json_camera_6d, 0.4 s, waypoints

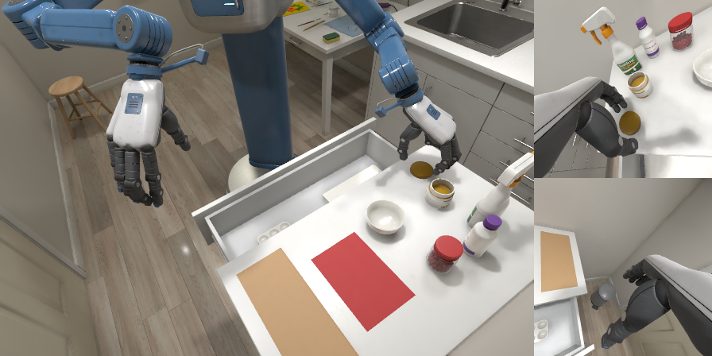R -215 -18 689, 12 66 75, -24 75 -62, 136, tips 21 -15 175, 30 148 177, 6 149 178, -18 150 173, -40 147 146. L 466 -52 939, 12 65 75, -80 -38 47, 79, tips 21 -16 177, 34 -116 178, 9 -117 178, -14 -57 94, -30 -56 84. Camera 945, -12 -66 -74
{"right": {"position": [-0.215, -0.018, 0.689], "rotation": [0.963, 0.106, -0.246, -0.240, 0.748, -0.619], "gripper": 0.136, "thumb": [0.021, -0.015, 0.175], "index": [0.030, 0.148, 0.177], "middle": [0.006, 0.149, 0.178], "ring": [-0.018, 0.150, 0.173], "little": [-0.040, 0.147, 0.146]}, "left": {"position": [0.466, -0.052, 0.939], "rotation": [-0.591, 0.653, -0.473, -0.797, -0.382, 0.468], "gripper": 0.079, "thumb": [0.021, -0.016, 0.177], "index": [0.034, -0.116, 0.178], "middle": [0.009, -0.117, 0.178], "ring": [-0.014, -0.057, 0.094], "little": [-0.030, -0.056, 0.084]}}

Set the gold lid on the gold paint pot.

{"right": {"position": [-0.215, -0.018, 0.689], "rotation": [0.963, 0.105, -0.246, -0.240, 0.747, -0.620], "gripper": 0.136, "thumb": [0.021, -0.015, 0.175], "index": [0.030, 0.148, 0.177], "middle": [0.006, 0.149, 0.178], "ring": [-0.018, 0.150, 0.173], "little": [-0.040, 0.147, 0.146]}, "left": {"position": [0.482, -0.039, 0.949], "rotation": [-0.591, 0.653, -0.474, -0.797, -0.382, 0.468], "gripper": 0.076, "thumb": [0.021, -0.018, 0.177], "index": [0.034, -0.115, 0.178], "middle": [0.009, -0.115, 0.178], "ring": [-0.014, -0.057, 0.093], "little": [-0.030, -0.056, 0.085]}}
